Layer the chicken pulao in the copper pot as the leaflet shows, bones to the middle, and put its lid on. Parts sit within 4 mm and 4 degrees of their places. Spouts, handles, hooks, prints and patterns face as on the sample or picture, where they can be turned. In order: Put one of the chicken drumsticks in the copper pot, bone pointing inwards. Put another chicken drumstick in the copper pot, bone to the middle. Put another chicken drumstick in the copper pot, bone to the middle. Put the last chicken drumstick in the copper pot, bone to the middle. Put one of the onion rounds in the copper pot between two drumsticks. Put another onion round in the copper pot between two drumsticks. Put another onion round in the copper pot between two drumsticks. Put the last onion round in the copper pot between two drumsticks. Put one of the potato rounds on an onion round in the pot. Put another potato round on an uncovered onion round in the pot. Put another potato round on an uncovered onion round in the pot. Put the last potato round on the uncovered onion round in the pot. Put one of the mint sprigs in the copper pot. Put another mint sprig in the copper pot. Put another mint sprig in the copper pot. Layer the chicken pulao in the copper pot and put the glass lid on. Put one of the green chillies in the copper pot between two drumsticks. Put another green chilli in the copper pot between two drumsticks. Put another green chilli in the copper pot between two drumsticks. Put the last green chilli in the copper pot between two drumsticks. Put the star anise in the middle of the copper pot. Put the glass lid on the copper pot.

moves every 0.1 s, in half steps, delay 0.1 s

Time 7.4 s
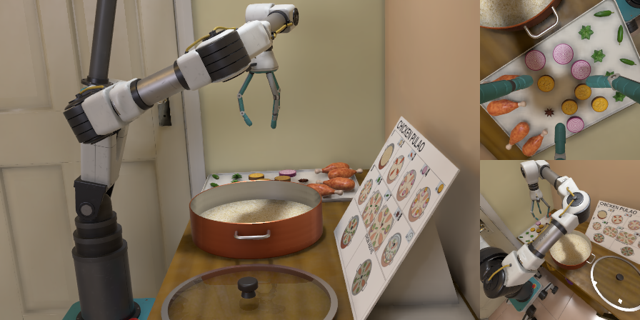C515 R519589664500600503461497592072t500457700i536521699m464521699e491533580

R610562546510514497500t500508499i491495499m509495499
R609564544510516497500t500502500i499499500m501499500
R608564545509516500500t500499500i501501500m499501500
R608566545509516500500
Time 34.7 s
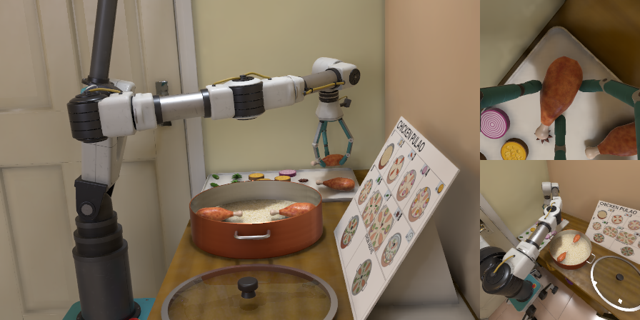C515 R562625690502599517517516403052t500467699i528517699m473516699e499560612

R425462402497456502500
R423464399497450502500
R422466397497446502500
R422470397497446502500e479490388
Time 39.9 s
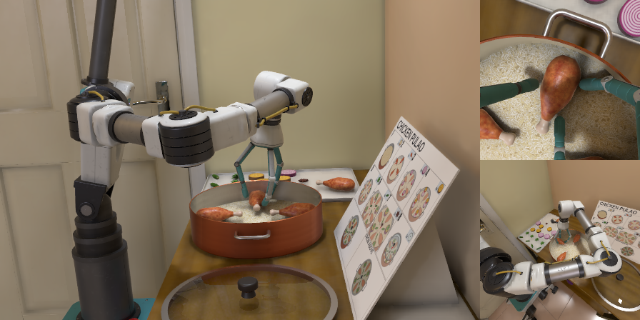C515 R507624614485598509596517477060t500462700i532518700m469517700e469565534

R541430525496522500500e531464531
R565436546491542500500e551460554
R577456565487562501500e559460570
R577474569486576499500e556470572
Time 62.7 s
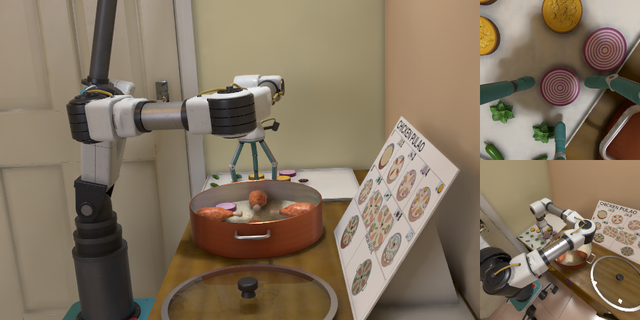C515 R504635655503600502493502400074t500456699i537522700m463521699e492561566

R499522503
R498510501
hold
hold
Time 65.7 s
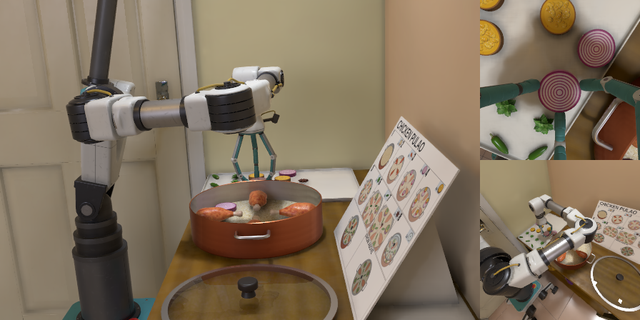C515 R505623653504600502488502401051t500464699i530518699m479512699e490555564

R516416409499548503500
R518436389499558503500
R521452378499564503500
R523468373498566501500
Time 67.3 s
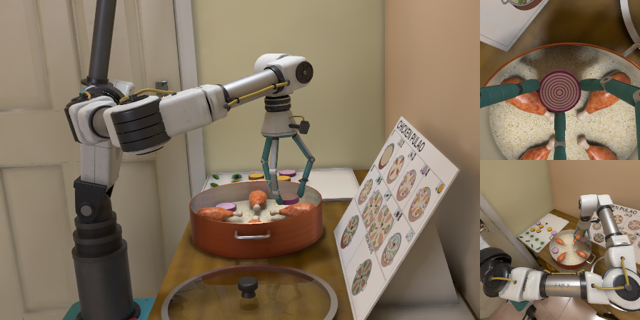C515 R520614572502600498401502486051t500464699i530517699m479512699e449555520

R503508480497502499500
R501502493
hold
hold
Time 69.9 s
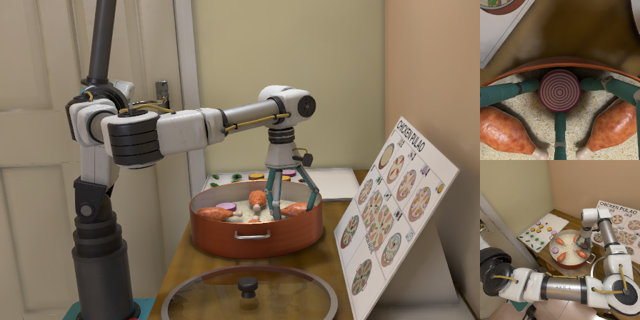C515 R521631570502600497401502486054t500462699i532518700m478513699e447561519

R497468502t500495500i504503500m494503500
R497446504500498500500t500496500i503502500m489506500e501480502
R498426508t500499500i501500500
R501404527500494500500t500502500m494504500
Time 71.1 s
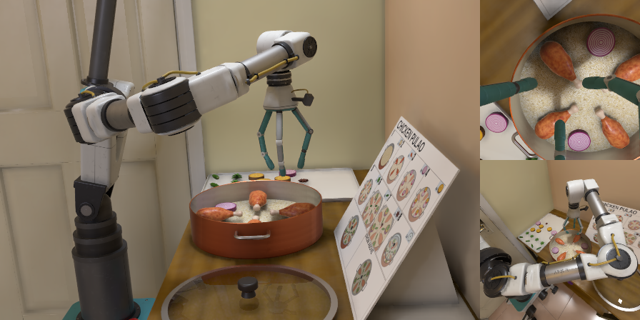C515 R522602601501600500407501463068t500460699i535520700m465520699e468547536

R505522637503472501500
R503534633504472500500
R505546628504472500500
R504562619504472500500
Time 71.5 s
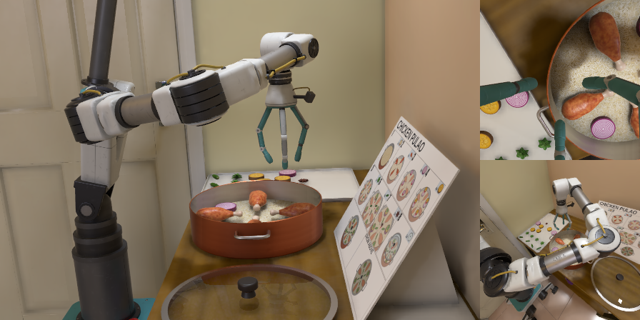C515 R524606624500600501415501448067t500460699i535520700m465520699e481549550

R503574608504472500500
R501584589503478501500e537538555
R499584569502484499500
R501576543502490499500
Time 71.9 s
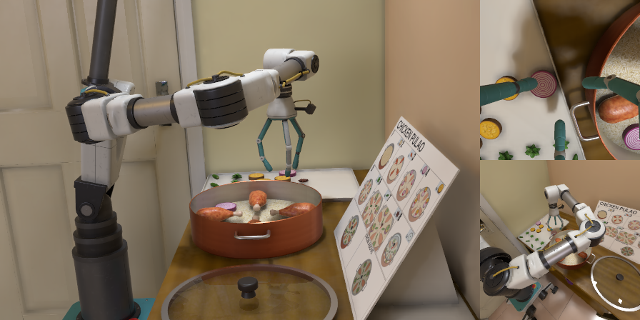C515 R524619642499600503424501436067t500460699i535520700m465520699e488554561

R500562525
R499542510
R498524505
R497510502
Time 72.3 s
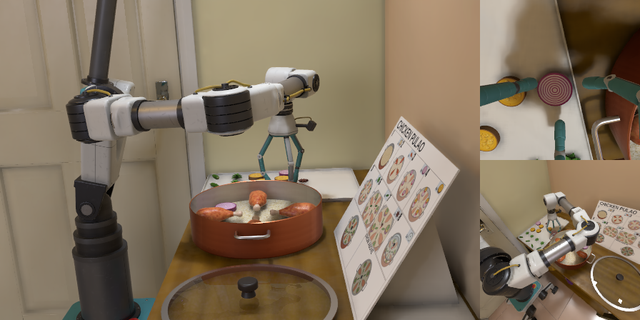C515 R525630646499600504426502433067t500460699i535520700m465520699e490559562

hold
hold
hold
R501506502t500497500i502502500m497502500
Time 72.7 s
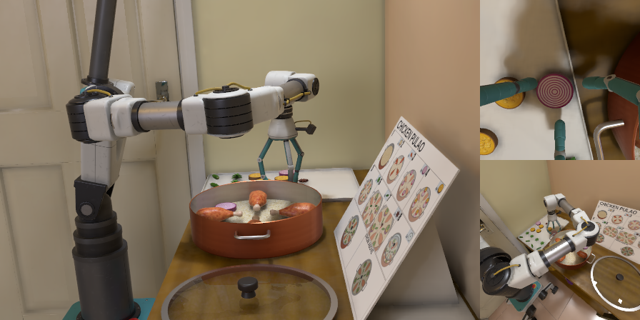C515 R525631646499600504426502433067t500460699i535520700m465520699e490559562

R501516502i503502500
R503528501
R501532502499502498500
R501528502
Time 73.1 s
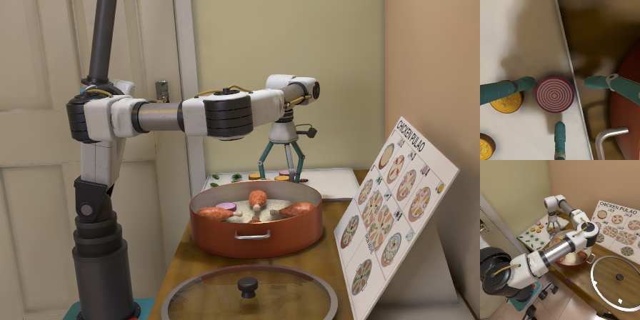C515 R525635646499600504425502433074t500457699i538522700m463522699e490561562

R499520503
hold
hold
hold
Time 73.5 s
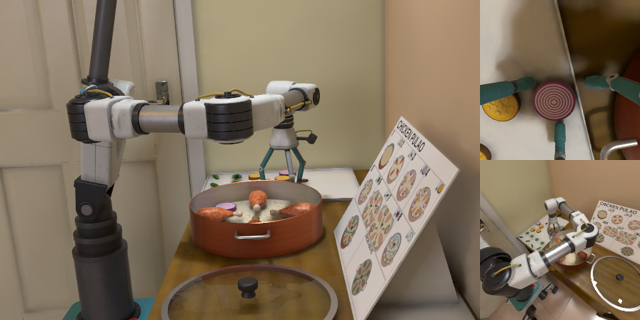C515 R525638646500600503425502434074t500457699i538522700m463522699e490563563

hold
Rt500505500i496497500m504498500
hold
R498498501t500505500i495498500m504498500
Rt500505500i495498500m504497500
Rt500505500i495498500m504497500
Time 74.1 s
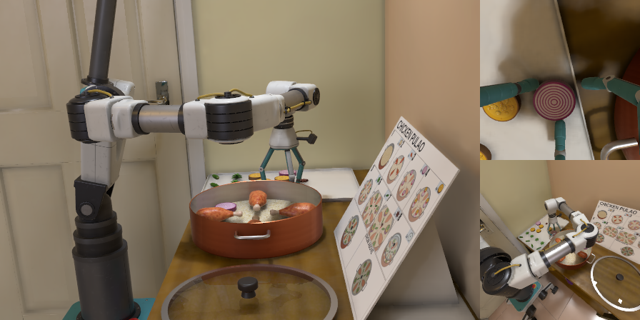C515 R525638646500600503425502434062t500463699i532519700m467519699e490563562

Rt500500501i496497500m500499500
Rt500499500i495497500m499500500
Ri495497500
Ri495497500
Rt500505499i495497498m505497499
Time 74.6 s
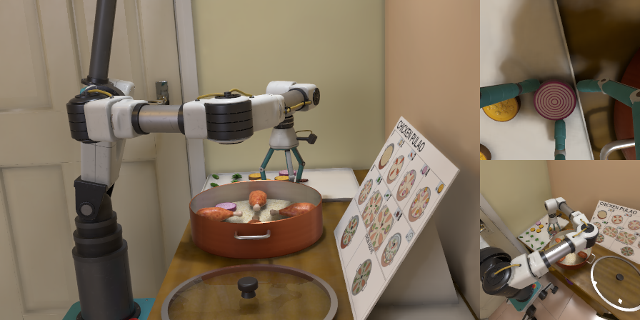C515 R525638646500600503425502434058t500463700i527516700m467519700e490563562

Rt500507499i493496498m508495499
R497498504
R497492504i493496498
R497482504
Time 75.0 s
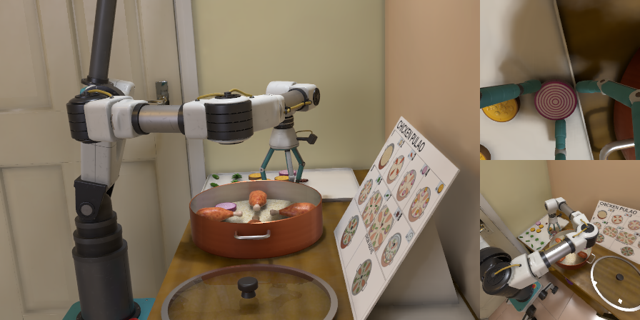C515 R525638646500600503425502434055t500466699i526515699m469519699e490563562

R497466504
R498446501500502500500
R497430495500512500500t500505499i500499500m505494498
R498414488500528500500
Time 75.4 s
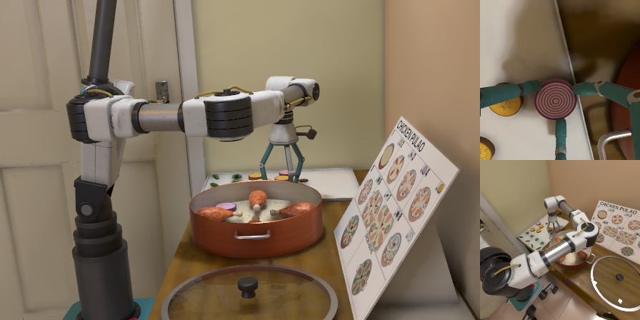C515 R525632646500600503425502434051t500466699i522513698m470519699e490559562

R496404472498546501500
R495402455498560501500
R495410434498568501500i499500500m504493499
R494428414500574500500e454464434
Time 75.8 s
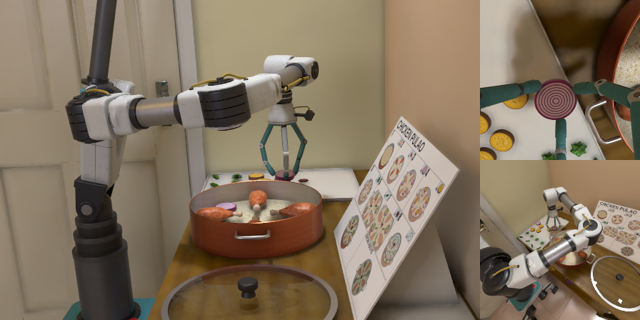C515 R525616641501600503409502458051t500466699i523513698m470519699e486551557

R494450398500574500500e447476424
R493474389500574500500e438488418
R494498391500570500500
R494516403500560500500
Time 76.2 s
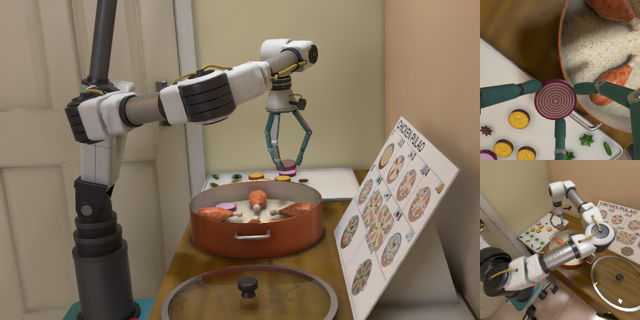C515 R524608623502600503400502501051t500466699i522514698m469518699e476548544

R494528423498544501500
R496534447498526501500
R497532470498514501500
R497522486
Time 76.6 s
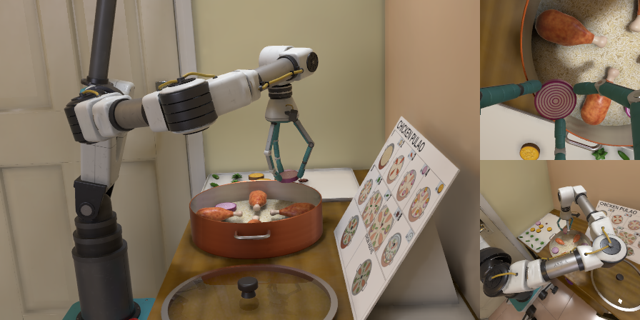C515 R524613610503600502403502526051t500466699i522514698m469518699e470551536

R498512497
hold
R497500504
hold
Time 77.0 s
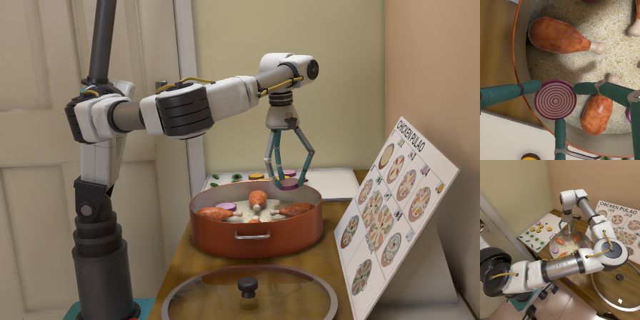C515 R524616608503600502404502527051t500466699i522514698m469518699e470552536

hold
hold
R499508503
R499520503
R500534504
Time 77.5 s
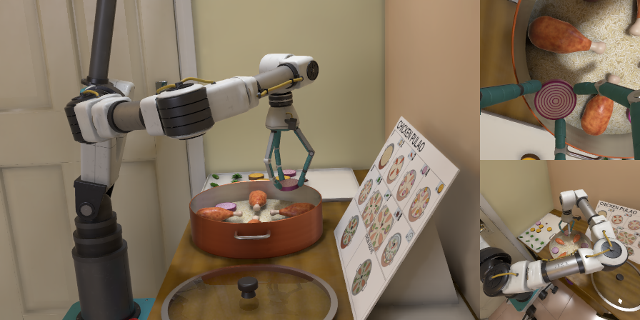C515 R524617609503600502404502527051t500466699i522514698m469518699e470553536

R500542504i500499500
R500548504
R499548503i497498499m505494499
R497542502
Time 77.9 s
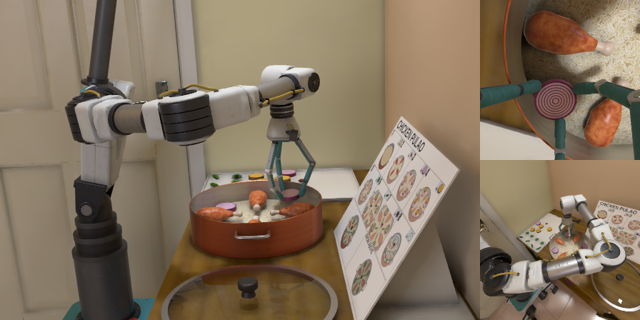C515 R524626609502600502404502527051t500466699i522513698m469518699e470557536

R498532501i499500500
R499520503
R499512503
hold
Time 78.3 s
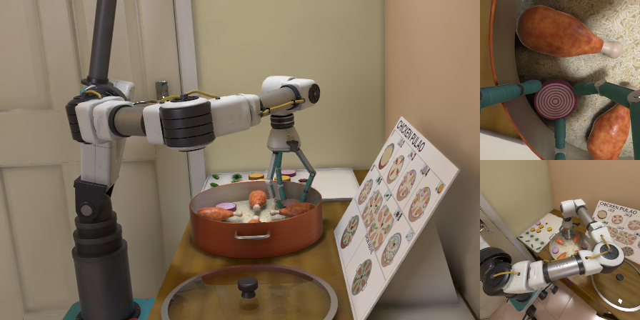C515 R524630609503600502404502527051t500466699i522514698m469518699e470559536

R498502501
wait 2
Rt500503500i500499500m502497500
R498496501t500499500i500500501m501500500
Ri501501500m499500500
R497492504t500498500i502501500m499501500
R497484504t500498500m498501500
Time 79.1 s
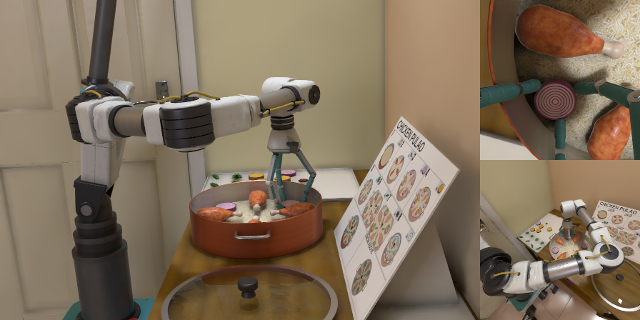C515 R524631609503600502404502527054t500464699i523514699m468519699e470559535

R497470504t500497500i503502500m498501500
R498448501t500496500i508505500m496502500
R497428504t500498500i509505500m498501500e499468503
R500412521500502500500m499500500e507460512
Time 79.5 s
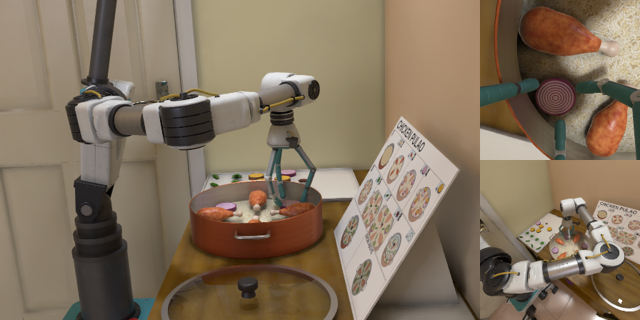C515 R524625609503600502404502527064t500460699i529518699m465521699e470556536

R502406545500506500500i504501501m501499500
R505428579500514500500
R507458608501524502500
R508490626501536502500
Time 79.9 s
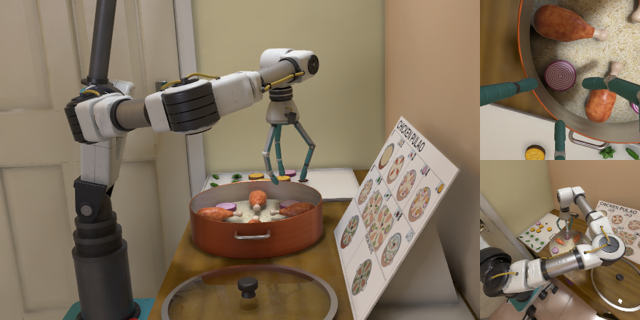C515 R525611617503600502405502532067t500460699i535520700m465520699e476549544

R509504632501546502500
R508512633501550502500e560492595
R509516632503552501500e554494598
R508522630503552501500
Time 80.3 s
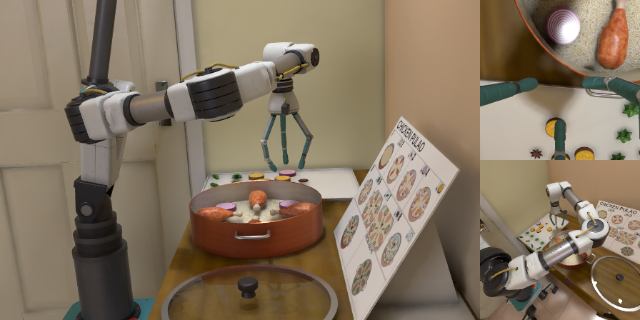C515 R527612640502600502417500556067t500460699i535520700m465520699e488547561

R508524630503552501500
R507526629503552501500
R507528629503552501500
R507530629503550501500
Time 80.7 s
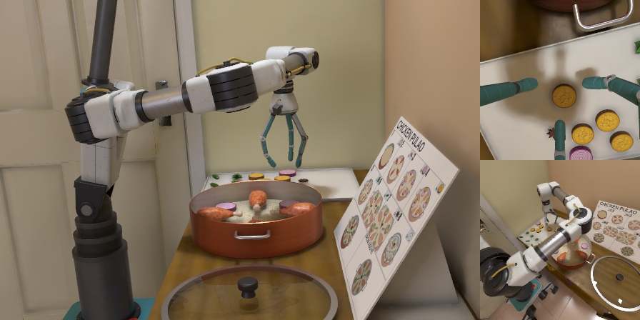C515 R529617662501600503438499579067t500460699i535520700m465520699e495548580

R507532629503550501500
R509534628503550501500
R510536625503548501500
R507536615500538500500
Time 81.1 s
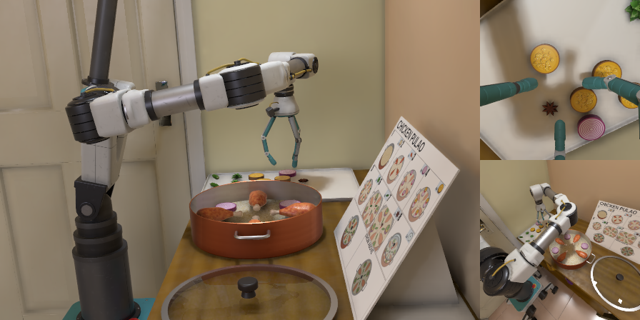C515 R530622684501600503465497594067t500460699i535520700m465520699e499551601

R506534602500528500500
R505528582502516499500
R503524563502510499500
R502518540
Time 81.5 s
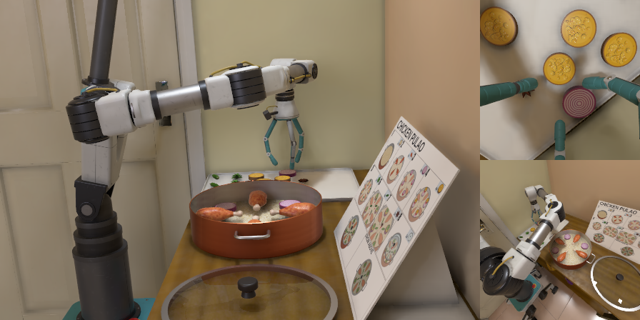C515 R532628701501600503481497598067t500460699i535520700m465520699e499554617

R499510523
R499504510
hold
hold
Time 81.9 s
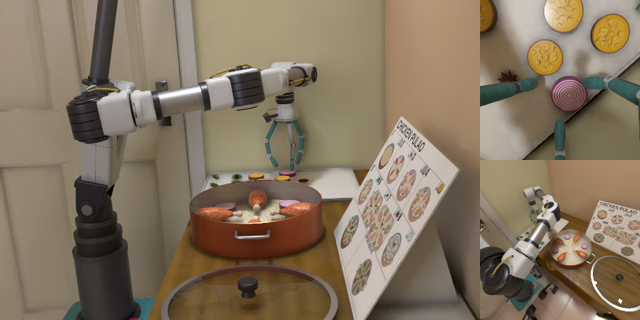C515 R532631705501600503482497598067t500460699i535520700m465520699e498555620

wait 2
R499506503t500497500i502502500m498501500
R500516504501500502500t500496500i503502500m497502500
R498530505
R498536505499498503500
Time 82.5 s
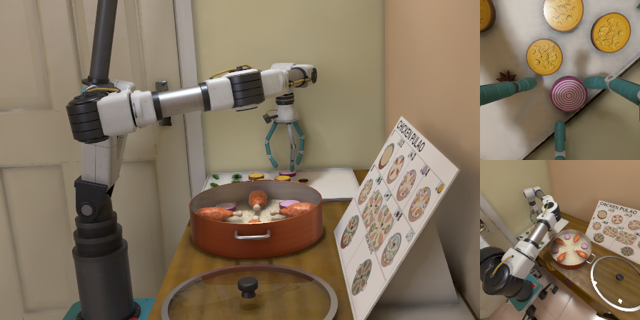C515 R532632706501600504482497598073t500457699i537521700m463521699e498557620

R497530504
R499520503
hold
hold
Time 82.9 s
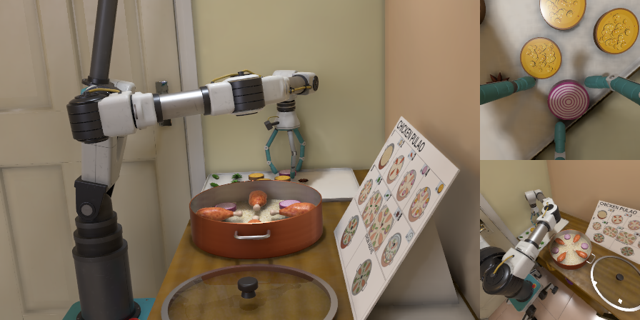C515 R532638706500600503481497598074t500457699i537522700m463522699e498559621

hold
hold
Rt500505500i496497500m504498500
hold
Rt500505500i496498500m504497500
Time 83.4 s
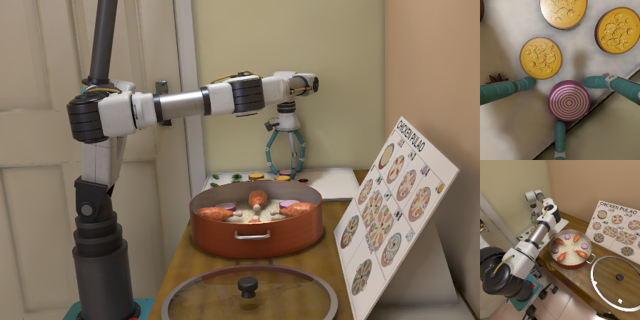C515 R532638706500600503481497598067t500461699i535520700m465520699e498559621

Rt500505500i495498500m504497500
Ri495498500m504497500
Rt500505500i499500500m500501500
Rt500504500i500501500m500501500
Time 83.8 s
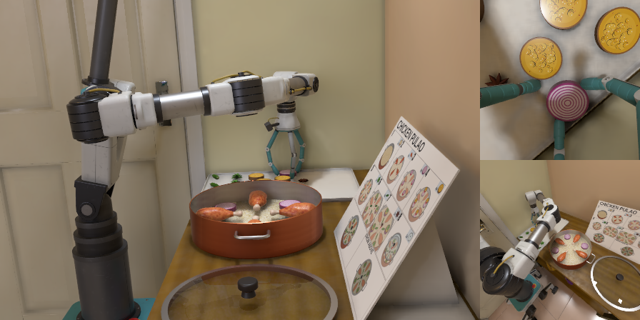C515 R532638706500600503481497598060t500466699i532518700m467518700e498559621

Rt500505500
Rt500504500
Rt500504500
Rt500504500
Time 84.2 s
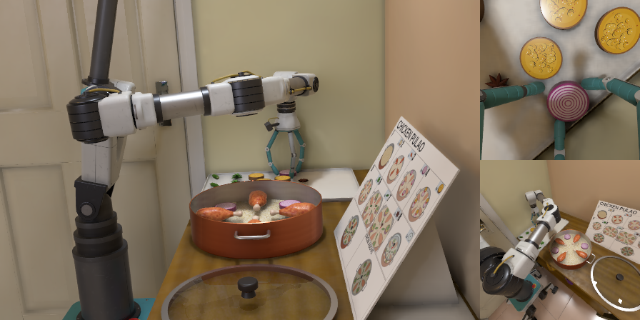C515 R532638706500600503481497598057t500472699i533519700m466519700e498559621

Rt500504500
Rt500504500
Rt500504500
Rt500504500
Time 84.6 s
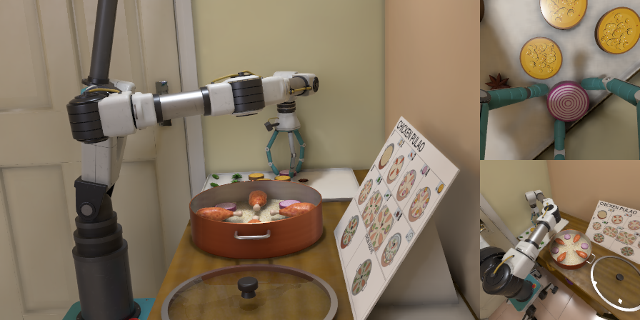C515 R532638706500600503481497598054t500477699i533519700m466519700e498559621

Rt500504500
Rt500504500
Rt500501500i498498500m502499500
Rt500504498i492495498m508496498
Ri491495498m508495498
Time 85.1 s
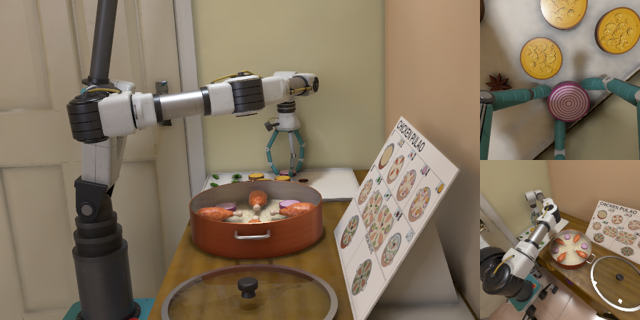C515 R532638706500600503481497598051t500480699i532519700m467519699e498559621

R498492501t500505499m508496499
R498482501
R494466494
R488454479
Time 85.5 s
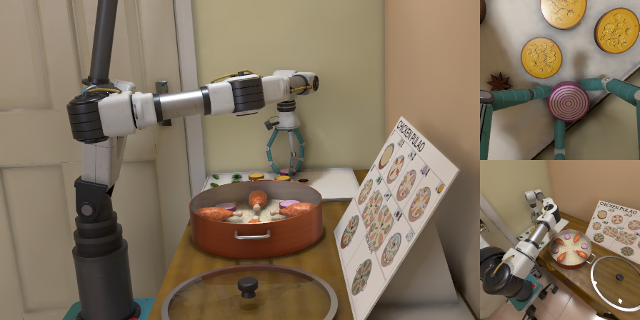C515 R532636706500600503481497598049t500481699i532518699m468518699e498558621

R481448453500494500500m507496499
R472448429500488500500
R462454407500476500500
R456456392500464500500
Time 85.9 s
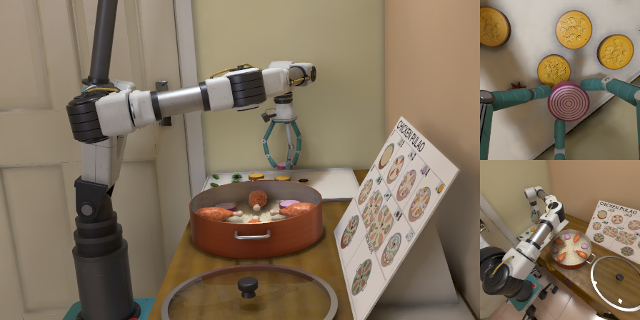C515 R528627695500600503475497597049t500481699i532518699m468518699e499553608

R453460382498452501500
R453462379497442499500
R452464380497434499500e478482382
R451466379497430499500
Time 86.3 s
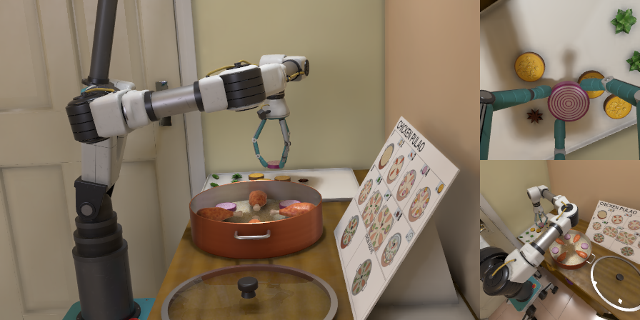C515 R520621674500600503445497584049t500481699i532518699m468518699e497549586

R451470379497430502500
R451472379497430502500
R451472379497430502500
R451472379498430501500
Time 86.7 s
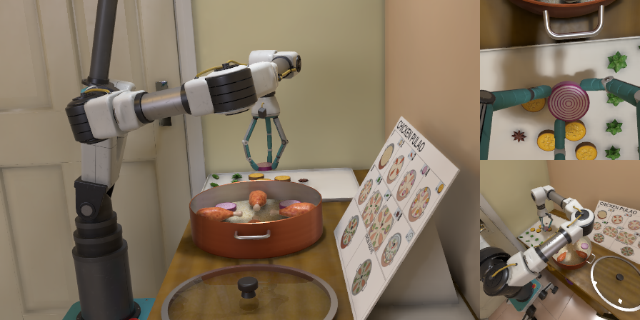C515 R512616653499600502416498554049t500481699i532518699m468518699e490548565

R451474379498430501500
R451478379498430501500
R451480379497430502500e426510395
R451480379497430502500e418510397
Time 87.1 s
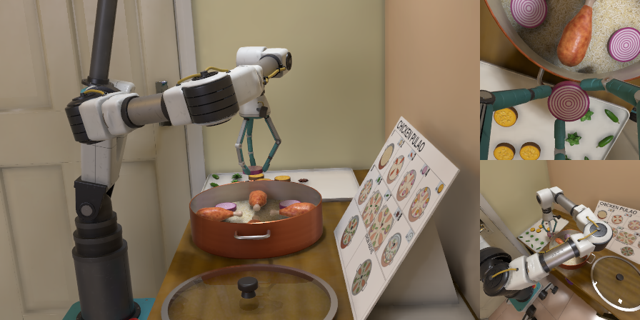C515 R504612631499600501401499515049t500481699i532518699m468518699e478550546

R453480378498430501500e408512400
R450482377498430501500e401518404
R450486377498430501500e394522408
R450490377497430504500e388522414
